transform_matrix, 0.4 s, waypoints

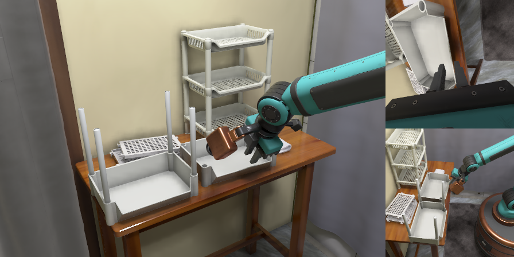R 530 126 95, 50 -1 -87, -87 -8 -49, 20. Camera -232 623 598, 84 -35 -42, -40 -92 -3
matrix: 0.068 -0.865 0.496 0.530 -0.997 -0.083 -0.007 0.126 0.047 -0.494 -0.868 0.095; gripper: 0.020

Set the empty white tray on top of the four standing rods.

matrix: 0.044 -0.859 0.509 0.566 -0.999 -0.037 0.022 0.128 0.000 -0.510 -0.860 0.025
